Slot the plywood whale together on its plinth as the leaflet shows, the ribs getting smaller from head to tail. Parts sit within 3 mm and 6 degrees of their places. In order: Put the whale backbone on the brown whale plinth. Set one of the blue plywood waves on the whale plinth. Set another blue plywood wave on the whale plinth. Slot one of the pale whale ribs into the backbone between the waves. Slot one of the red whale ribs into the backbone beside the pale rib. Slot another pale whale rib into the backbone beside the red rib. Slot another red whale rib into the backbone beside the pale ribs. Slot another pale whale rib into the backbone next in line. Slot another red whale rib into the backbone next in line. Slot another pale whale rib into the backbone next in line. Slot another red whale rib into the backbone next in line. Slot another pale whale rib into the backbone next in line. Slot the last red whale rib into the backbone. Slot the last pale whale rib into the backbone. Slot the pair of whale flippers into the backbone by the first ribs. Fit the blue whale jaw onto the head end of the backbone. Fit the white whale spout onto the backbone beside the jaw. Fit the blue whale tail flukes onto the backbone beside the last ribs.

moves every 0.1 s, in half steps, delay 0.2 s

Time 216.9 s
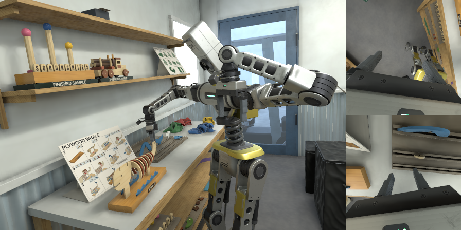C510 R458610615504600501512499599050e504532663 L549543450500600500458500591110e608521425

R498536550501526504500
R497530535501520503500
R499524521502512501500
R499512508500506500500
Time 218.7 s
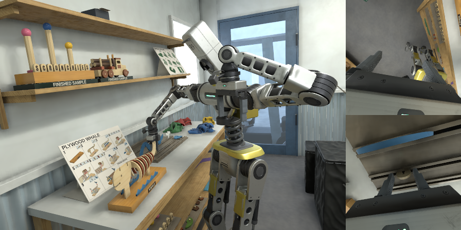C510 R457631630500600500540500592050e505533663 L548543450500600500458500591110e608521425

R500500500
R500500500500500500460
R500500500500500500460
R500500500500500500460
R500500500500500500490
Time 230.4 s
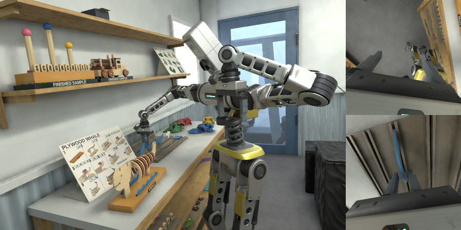C510 R442620642499600500408499540026e503533663 L548543450500600500458500591110e608521425

hold
hold
hold
R500484500
R501466496
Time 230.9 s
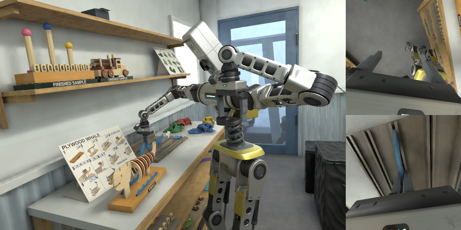C510 R442620642499600500408499540005e503533663 L548543450500600500458500591110e608521425

R504448480500506500500
R507438460500512500500
R510432438500516500500
R515432423498520499500
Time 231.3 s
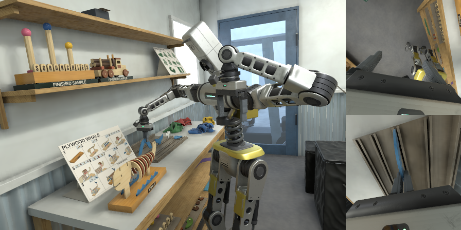C510 R443612640499600500410499543005e506531664 L548543450500600500458500591110e608521425

R515434415498524499500
R517436411501526498500
R514440408501526498500
R512446405498526499500
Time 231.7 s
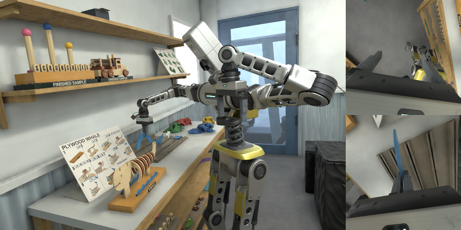C510 R446597623499600500418499557005e506531664 L549543450500600500458500591110e608521425

R513450403498528499500
R512456401500530500500
R510458398500530500500e433500453
R510458398500528500500e431496446
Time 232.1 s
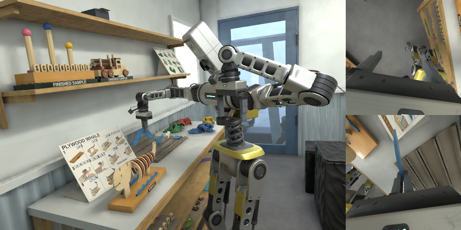C510 R449585602499600500431499572005e496532659 L549543450500600500458500591110e608521425

R510458398498528499500e431494440
R508460399498530499500e433494429
R504462398500530500500e438490421
R503470396500530500500e440488413
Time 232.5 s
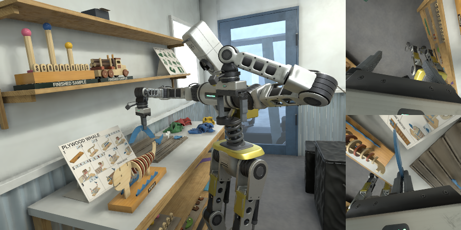C510 R451576580499600500448500585005e482532647 L549544450500600500458500591110e608521425

R504484392500532500500e447492411
R500494391498532499500e454492403
R496502389497532501500
R496504391499530502500
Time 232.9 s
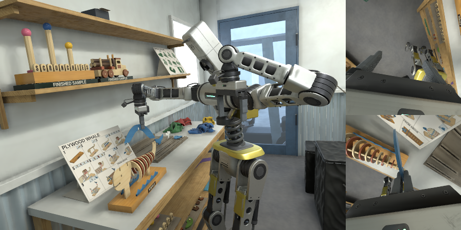C510 R452571557500600501469499595005e469530628 L548543450500600500458500591110e608521425

R496504391500530500500
R492502390498532499500
R490504389497532501500
R489506391499530502500
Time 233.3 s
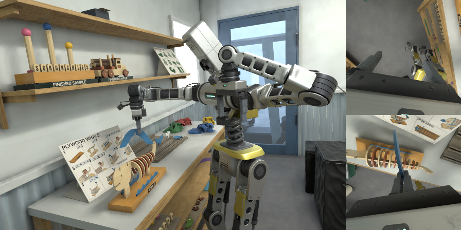C510 R451572533500600501491499600005e462529606 L548543450500600500458500591110e608521425

R489506391499530502500
R487506393499530502500
R486506401497528501500
R486506413497524501500
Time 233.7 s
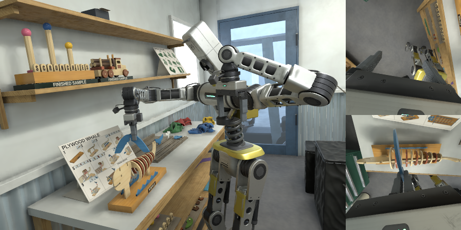C510 R449573509500600501515499599005e462528582 L548543450500600500458500591110e608521425

R490504436499518502500
R493502458499512502500
R494500479
hold
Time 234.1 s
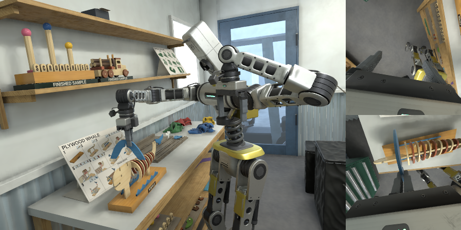C510 R447574492500600501531499595005e470527561 L548543450500600500458500591110e608521425

hold
R500500500500500500500
R500500500
hold
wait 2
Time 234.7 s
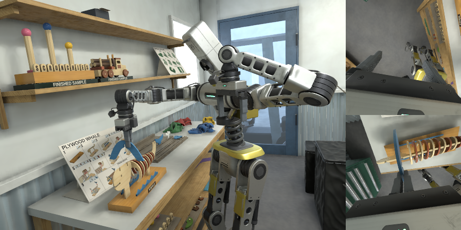C510 R446574491499600500532500595005e471527558 L548543450500600500458500591110e608521425

hold
R498512499
R497526501
R497542501
R498554499498502499500
R500560500
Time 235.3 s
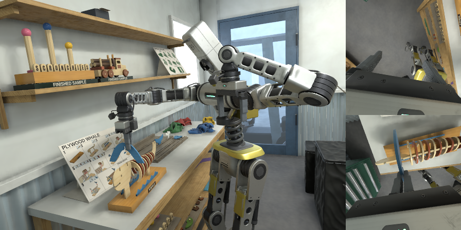C510 R446577491499600500532500595005e471528558 L548543450500600500458500591110e608521425

R500556500
R500544500500500500500
R500534500
R500528500
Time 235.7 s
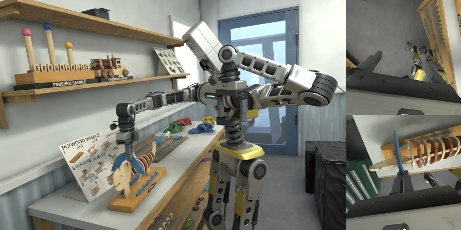C510 R446590491500600500533500594005e471534559 L548543450500600500458500591110e608521425

R500524500
R500522500
R500522500
R500520500
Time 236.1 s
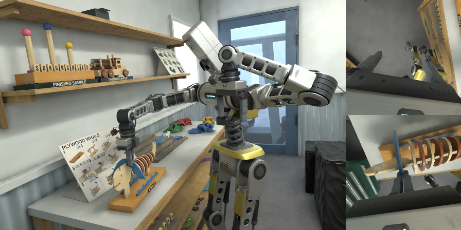C510 R446596491500600500533500594005e471538558 L548543450500600500458500591110e608521425

R500518500
R500512500
hold
hold
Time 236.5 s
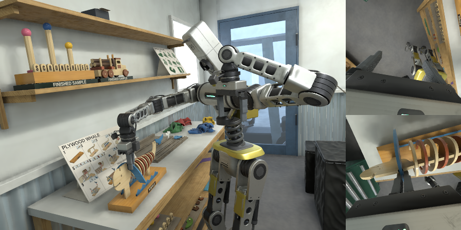C510 R446599491500600500533500594005e472540558 L548543450500600500458500591110e608521425

hold
hold
R500500500500500500500
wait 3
R500500500500500500519
R500502500
R500502500501500498500
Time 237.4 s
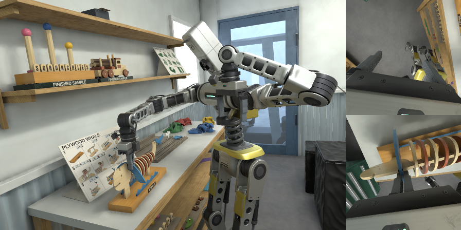C510 R446599491499600500533501594005e471540558 L548543450500600500458500591110e608521425

hold
R500494500
R500480500
R500460506500498500540
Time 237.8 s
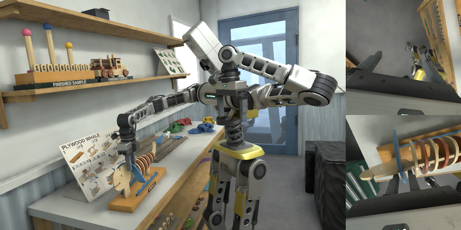C510 R446600491500600500533500594024e472540558 L548543450500600500458500591110e608521425

R502442520500496500540
R503442543500490500540
R505462575500482500521
R507484601500478500500
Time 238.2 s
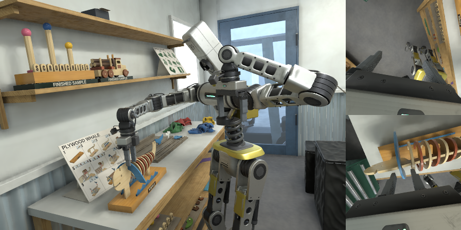C510 R446592493500600500531500595054e470536561 L548543450500600500458500591110e608521425

R507494612500476500500
R507498612501474498500
R508500610501474498500
R510502611501474498500
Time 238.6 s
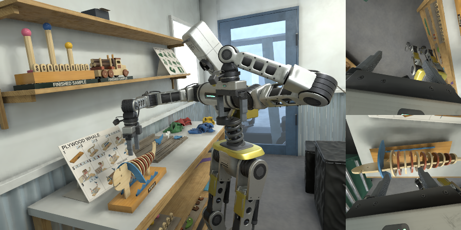C510 R447586512499600499517501599075e462534583 L548543450500600500458500591110e608521425

R510502611501474498500
R508502610501474498500
R508500610503474499500
R508502610502476501500
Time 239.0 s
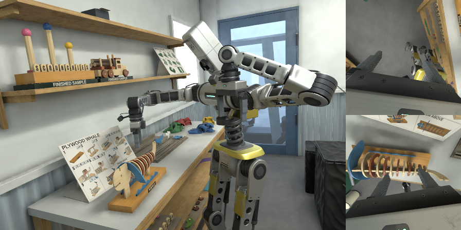C510 R449586536500600499497501600075e462535607 L548543450500600500458500591110e608521425

R506506609500476500500
R507512607501474498500
R507524606501476498500
R508534604500476500500
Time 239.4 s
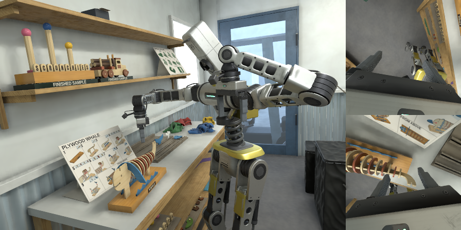C510 R450587560499600499479501598075e470535630 L548543450500600500458500591110e608521425

R507544601500476500500
R508550597502478501500
R507552595502478501500
R507554595500478500500
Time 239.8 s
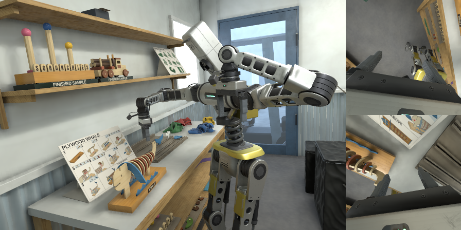C510 R452594583500600499461501592075e483536648 L549543450500600500458500591110e608521425

R507556595500478500500
R506556590500480500500
R505550582500482500500
R505542569500484500500
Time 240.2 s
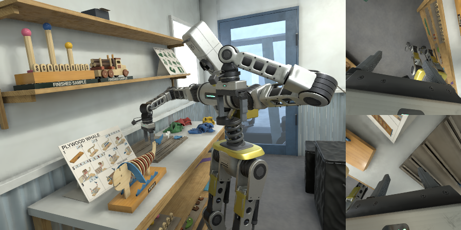C510 R453606603500600499446501584075e497534659 L548543450500600500458500591110e608521425

R503530549500488500500
R503520530502492501500
R502510513
R501502504
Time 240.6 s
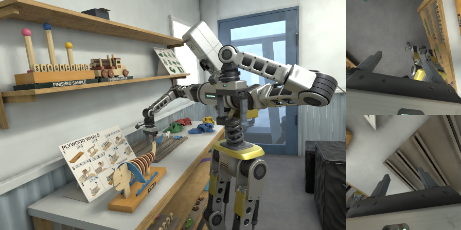C510 R454615618500600499437501578075e504532663 L549543450500600500458500591110e608521425

hold
hold
B500500497
B500500485
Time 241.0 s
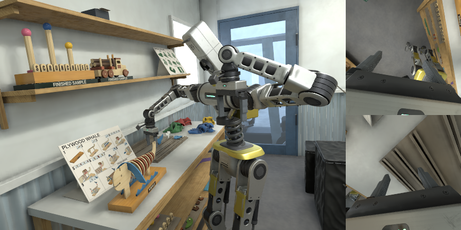C510 R455616620500600500436500576075e505531663 L548543450500600500458500591110e608521425

B500500467
L497500501 B500500451
R501500503 B500500442
R501500503 B500500443
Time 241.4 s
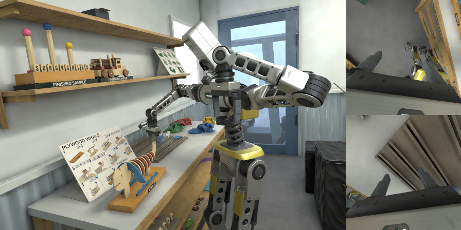C510 R459616628500600500441500581075e510532666 L542543451500600500464500593110e602521424

B500500452
B500500467
B500500485
R499500497 L503500499
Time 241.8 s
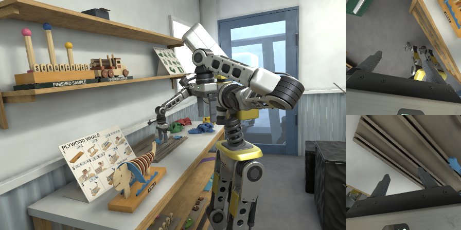C510 R473616644500600500454500589075e530531675 L526543457500600500479500598110e581521420

hold
hold
hold
R504500514500496500500
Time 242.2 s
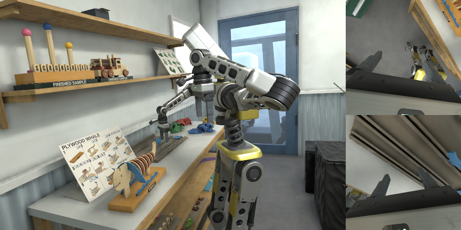C510 R474616645500600500455500589075e533531676 L526543458500600500480500598110e577521420

R510498533500492500500
R517498556500486500500
R522496575500482500500
R527496591500478500500
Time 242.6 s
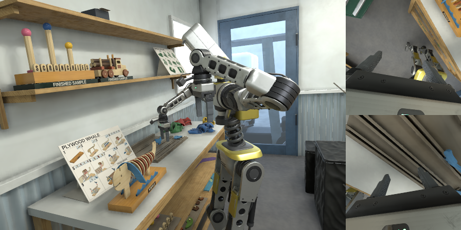C510 R476616650500600500452500588075e535531676 L525543458500600500480500598110e577521420

R528498600500476500500
R531500603500474500500
R531500605500474500500
R531500605500474500500e525498500
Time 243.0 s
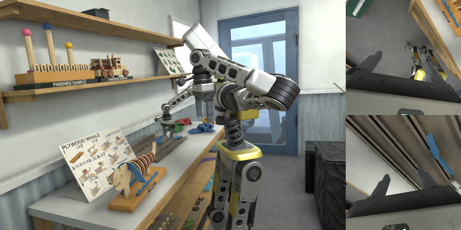C510 R481615670500600500438500578075e544526677 L526543458500600500480500598110e577521420

R529500604500474500500
R529500604500474500500
R531500605502474501500
R531500603502472501500
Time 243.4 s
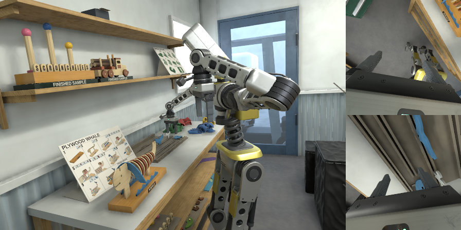C510 R488615693500600499424500565075e549525677 L526543458500600500480500598110e577521420

R530498602500472500500
R528500595500476500500
R523502583503480499500
R517504563503484499500
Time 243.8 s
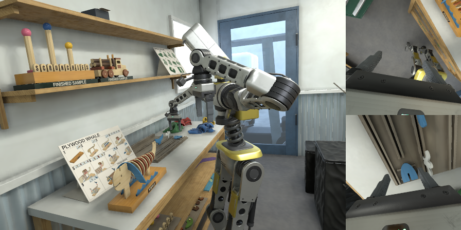C510 R495615715500600499413500549075e547527677 L526543458500600500481500598110e577521420

R512506542500488500500
R508504521
hold
hold
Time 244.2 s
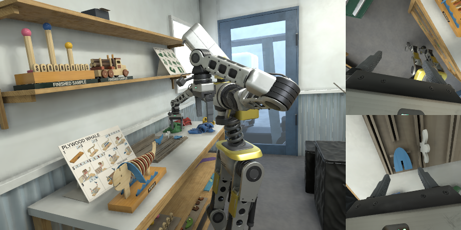C510 R498616727500600499408500540075e539531677 L525543458500600500480500598110e577521420

R500500500
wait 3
R503506503503500499500
R507514504
R504530501
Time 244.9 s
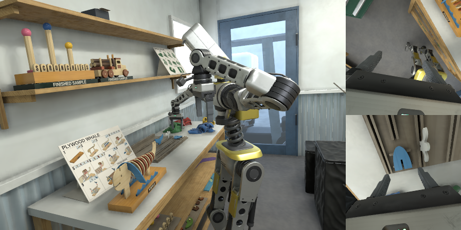C510 R498616728500600499408500540075e539531677 L525543458500600500480500598110e577521420

R502544501
R500556500
R499558502
R499550502
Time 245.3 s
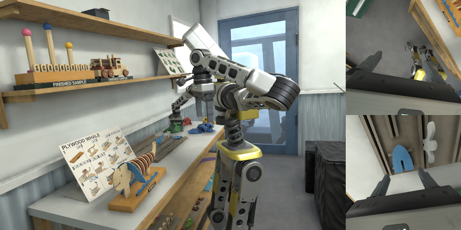C510 R499624728500600500408500540075e535533676 L525543458500600500481500598110e577521420

R499536502
R500518500
R500506500
hold
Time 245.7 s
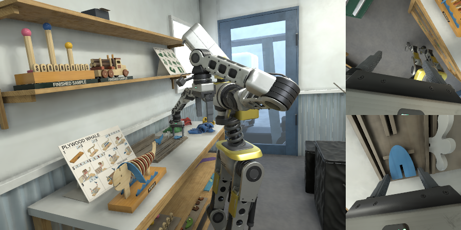C510 R499633728501600500408500540075e526539674 L525543458500600500481500598110e577521420

hold
hold
R498502499502502501460
R498502499501502503460
R498502499499500502460
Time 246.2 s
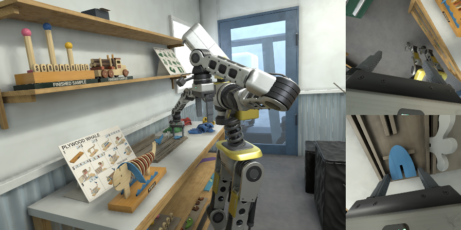C510 R499633728501600500408500540075e526540673 L525543458500600500480500598110e577521420

R498502499500500500490
R498502499500500500490
R498502499499500502490
hold
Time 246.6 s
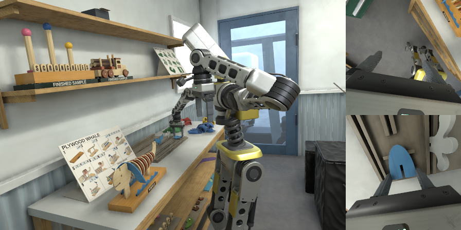C510 R499633728501600501409500541064e526540673 L526543458500600500481500598110e577521420

hold
hold
hold
R498486499
R498466499
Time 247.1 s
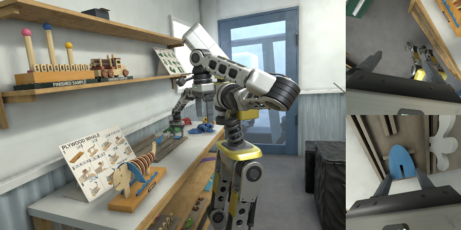C510 R499633728500600500409500541064e526540673 L526543458500600500480500598110e577521420

R500440500500500500500
R501422498
R501404498e562458510 Le500502500
R502396501e555462505
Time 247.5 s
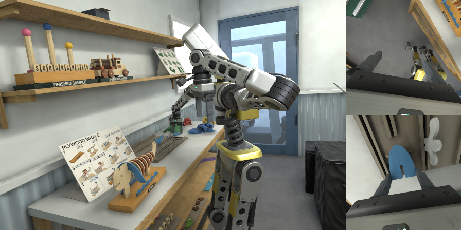C510 R499624728500600500409500540064e532535675 L525543458500600500480500598110e577521420

R502398501e544468502
R500412500
R501436498
R501458498
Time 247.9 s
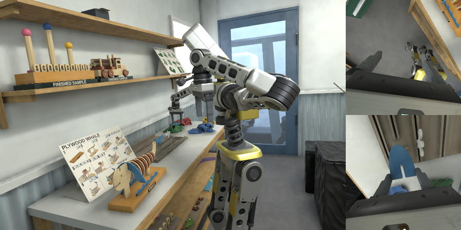C510 R499602728500600501409499541064e545527677 L526543458500600500480500598110e577521420

R500478500
R500494500
hold
hold
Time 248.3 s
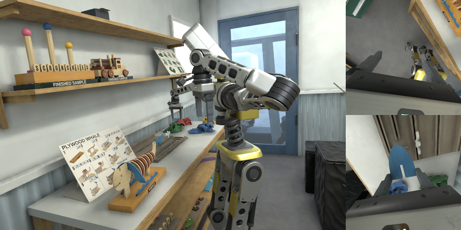C510 R499594728500600500409500541064e548524677 L525543458500600500481500598110e577521420

hold
hold
B500500503
B500500510
B500500521
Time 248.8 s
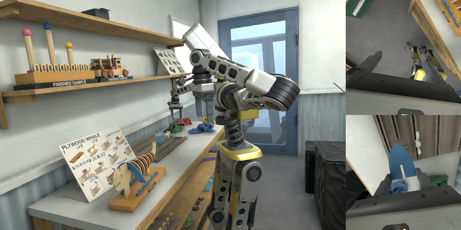C510 R499594728500600500409500540064e547524677 L526543458500600500480500598110e577521420

R498500499 B500500533
B500500544
R496500499 L503500499 B500500553
B500500561
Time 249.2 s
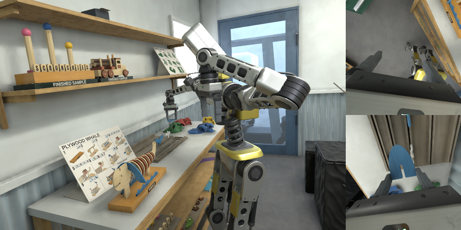C510 R486594722500600500406500533064e540524675 L533543455500600500473500596110e585521421

B500500567
B500500572
R499500497 B500500576
B500500578
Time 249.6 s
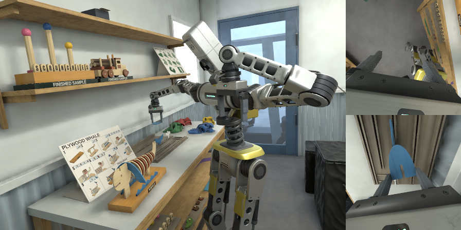C510 R454594703500600500401500515064e518524668 L552543449500600500455500590110e608522425

B500500578
B500500577
B500500574
B500500569
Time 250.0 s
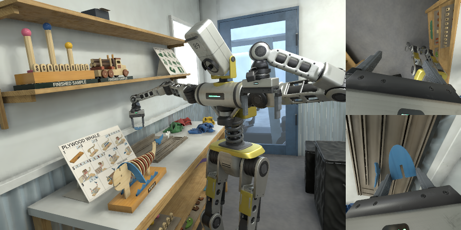C510 R422594671500600500400500491064e492524652 L576543448500600500436500577110e636522438

B500500562
R501500503 B500500554
B500500545
B500500535
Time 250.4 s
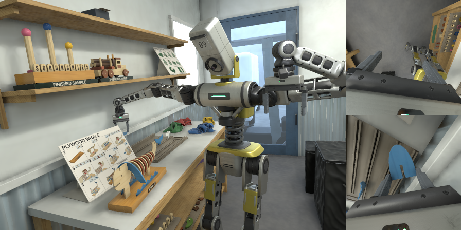C510 R401594639500600500404500472064e472524633 L596543451500600500422500562110e658522454

R499500502 L498500499 B500500524
B500500512
R501500503 L498500499
R501500503
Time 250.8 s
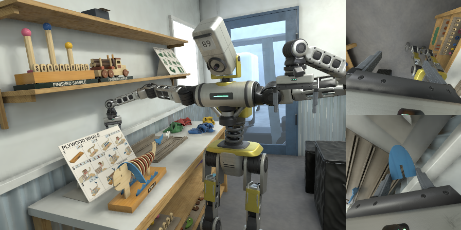C510 R393594623500600500407500463064e464524622 L606543454500600500416500554110e668522464

hold
hold
hold
R512498508
R527498519
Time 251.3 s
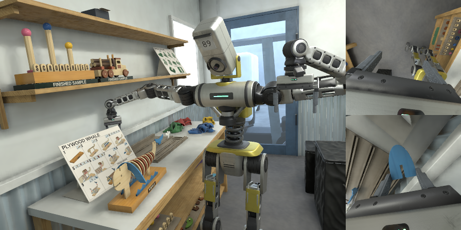C510 R393594623500600500407500463064e464524622 L605543454500600500416500554110e669521465

R548496533
R566494536
R585488524500504500500
R598486503500506500500
